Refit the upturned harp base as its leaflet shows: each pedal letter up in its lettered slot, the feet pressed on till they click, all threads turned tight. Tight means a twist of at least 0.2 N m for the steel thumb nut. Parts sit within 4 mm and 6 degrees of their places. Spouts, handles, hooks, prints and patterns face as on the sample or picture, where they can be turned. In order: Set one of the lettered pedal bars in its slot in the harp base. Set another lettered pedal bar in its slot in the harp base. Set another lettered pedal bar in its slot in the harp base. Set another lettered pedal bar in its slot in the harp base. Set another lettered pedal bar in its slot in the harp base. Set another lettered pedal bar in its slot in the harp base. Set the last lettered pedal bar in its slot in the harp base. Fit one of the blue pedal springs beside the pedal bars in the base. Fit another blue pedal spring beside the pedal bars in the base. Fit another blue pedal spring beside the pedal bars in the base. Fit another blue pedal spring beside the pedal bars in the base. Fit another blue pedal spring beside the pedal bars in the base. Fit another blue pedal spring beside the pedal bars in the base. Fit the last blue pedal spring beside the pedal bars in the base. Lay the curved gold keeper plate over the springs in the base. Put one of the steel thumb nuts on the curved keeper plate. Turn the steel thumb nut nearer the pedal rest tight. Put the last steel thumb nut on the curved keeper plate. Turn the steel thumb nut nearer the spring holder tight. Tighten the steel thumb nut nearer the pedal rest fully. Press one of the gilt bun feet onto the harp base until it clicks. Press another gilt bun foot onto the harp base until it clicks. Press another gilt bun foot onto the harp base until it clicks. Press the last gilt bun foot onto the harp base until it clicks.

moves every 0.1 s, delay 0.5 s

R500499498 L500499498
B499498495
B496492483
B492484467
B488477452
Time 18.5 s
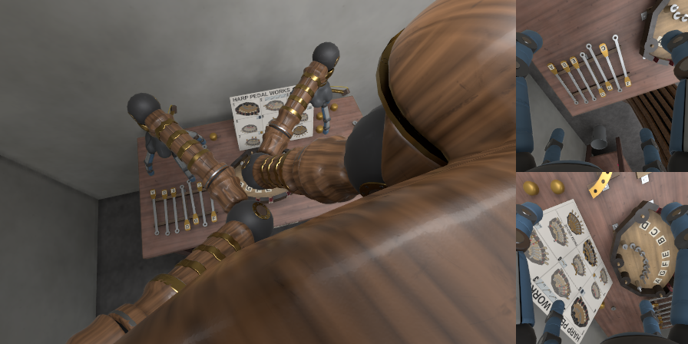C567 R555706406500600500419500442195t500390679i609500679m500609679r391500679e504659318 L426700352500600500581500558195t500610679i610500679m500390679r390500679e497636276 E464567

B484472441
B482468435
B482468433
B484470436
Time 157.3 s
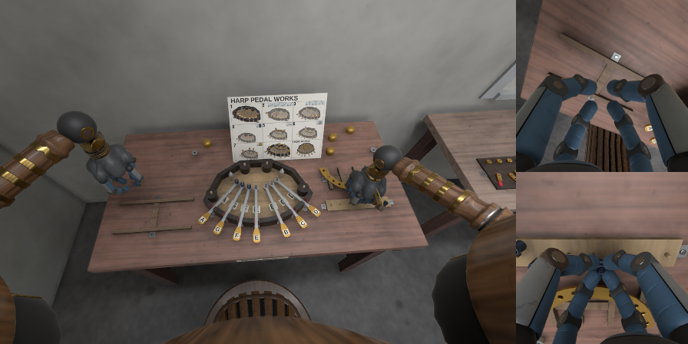C558 R603722359500600500424500565013t500481677i516499679m500514679r485499679e653623272 L387684355500600500522500598027t500523679i523500679m500477678r476500679e342611261 E496558

R448490503
R448492503500501500500e477511534
R449493503e475511534
R448494502e473512533
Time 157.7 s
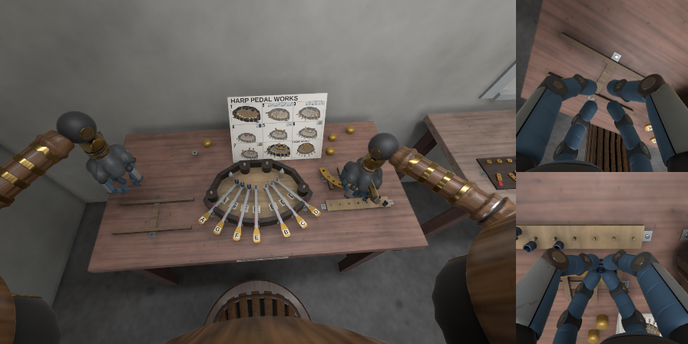C558 R591707360500600501425500566013t500481678i516499679m500514678r485499679e653621277 L387684355500600500522500598027t500523679i523500679m500477678r476500679e342611261 E496558

R448494502e470512533
R448494503500501501500e468511532
R449494504
R449494503
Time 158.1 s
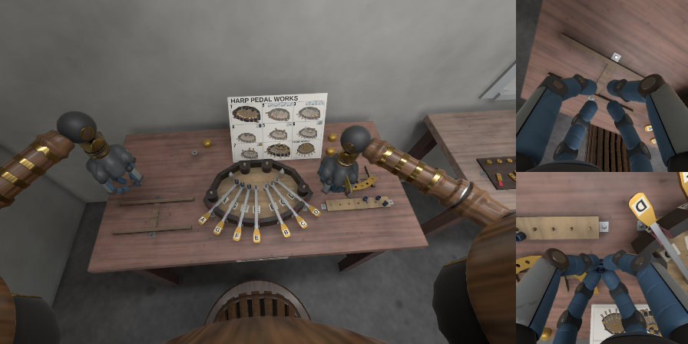C558 R569702362500600500425500567013t500481678i516499679m500514678r485499679e645626290 L387684355500600500522500598027t500523679i523500679m500477678r476500679e342611261 E496558

R449494503
R449494502501501500500
R449495503e460503528
R449498503e460501527
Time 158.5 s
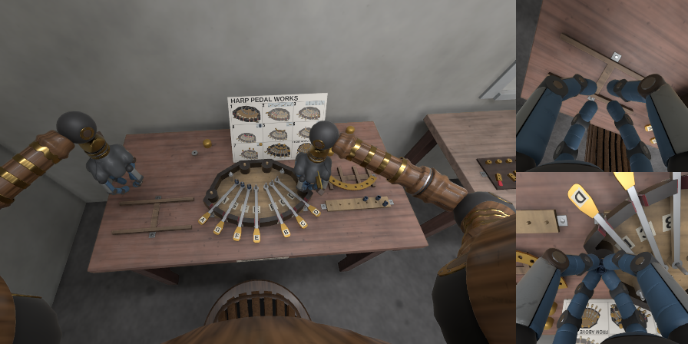C558 R546699363500600500426500567013t500481678i516499679m500514678r485499679e632631304 L387684355500600500522500598027t500523679i523500679m500477678r476500679e342611261 E496558

R452503502e461503522
R458508502501501501500e465504516
R474512501
R490514500
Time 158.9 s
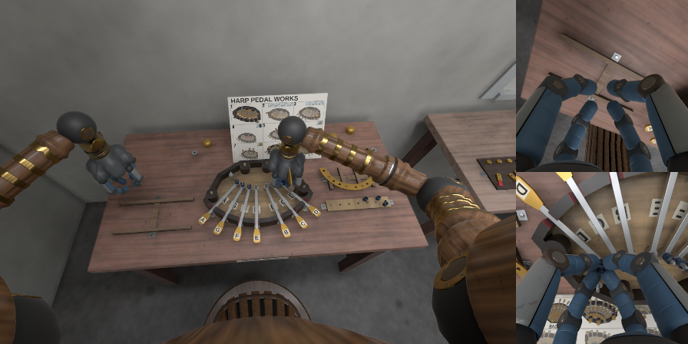C558 R523697365501600500427500568013t500481678i516499679m500514678r485499679e616635317 L387684355500600500522500598027t500523679i523500679m500477678r476500679e342611261 E496558

R500509500
hold
R502500499
R501500499500500501500
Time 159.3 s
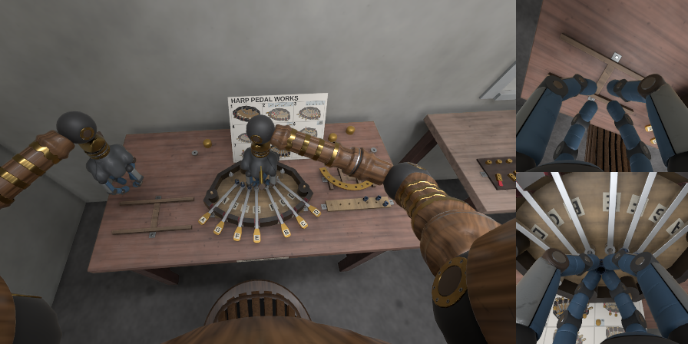C558 R502698366501600500427501569013t500481678i516499679m500514678r485499679e599636327 L387684355500600500522500598027t500523679i523500679m500477678r476500679e342611260 E496558

hold
hold
R502501499
R504503499
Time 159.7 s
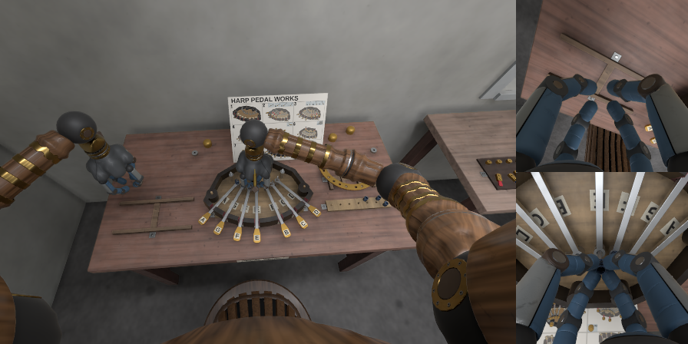C558 R499702367500600501428500569013t500481678i516499679m500514678r485499679e596637327 L387684355500600500522500598027t500523679i523500679m500477678r476500679e342611261 E496558

R503504500
R502506500
R501510499
R500514499
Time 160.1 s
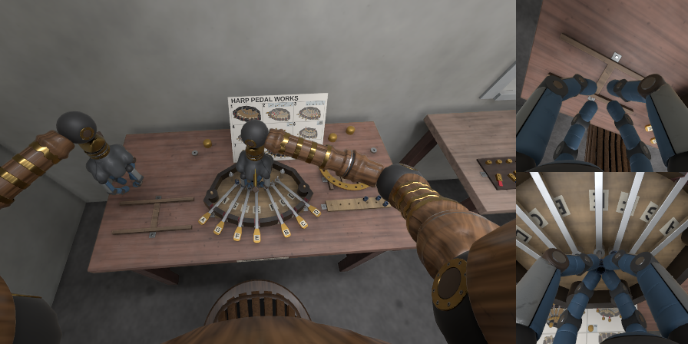C558 R499702367500600501428499569013t500481678i516499679m500514678r485499679e596637327 L387684355500600500522500598027t500523679i523500679m500477678r476500679e342611260 E496558

R501515499
R501514499
R501508499
hold
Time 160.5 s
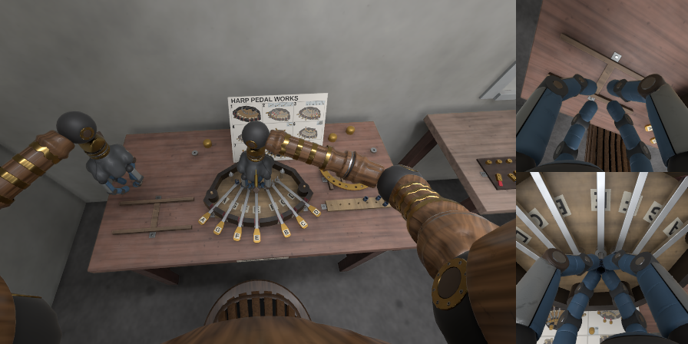C558 R500705367500600501428499569013t500481678i516499679m500514678r485499679e597638326 L387684355500600500522500598027t500523679i523500679m500477678r476500679e342611260 E496558

hold
R501499499
hold
hold
